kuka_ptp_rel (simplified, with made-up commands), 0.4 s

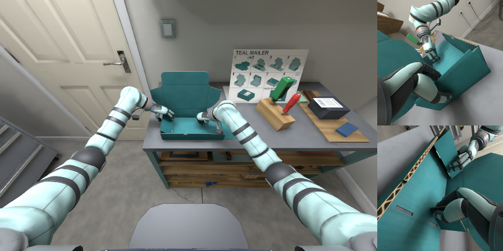R joints 40 20 -25 88 62 -78 -18, 562 -75 20, 34 -10 -94, 36 93 3, 0, tips 13 34 103, 18 43 105, 4 43 104. L joints 48 24 -16 69 104 -98 -34, 556 119 44, 5 -14 -99, -9 99 -15, 37, tips 13 -16 104, 17 -65 105, 4 -66 105. Torso joints 281. Base. Head 0 46. Camera 117 0 544, 63 0 -78, 0 -100 0

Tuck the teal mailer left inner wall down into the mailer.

R: PTP_REL {A1 -0.29, A2 -0.32, A3 -0.54, A4 -2.36, A5 -0.79, A6 1.81, A7 -1.90}
L: PTP_REL {A1 -1.90, A2 0.56, A3 0.36, A4 2.58, A5 -1.47, A6 0.73, A7 -3.09}
L: GRIP(16.8)
L: SET_thumb({thumb_x 0.0, thumb_y -3.7, thumb_z -1.1})
L: SET_index({index_x 0.2, index_y 3.0, index_z -0.8})
L: SET_middle({middle_x 0.0, middle_y 3.2, middle_z -0.8})
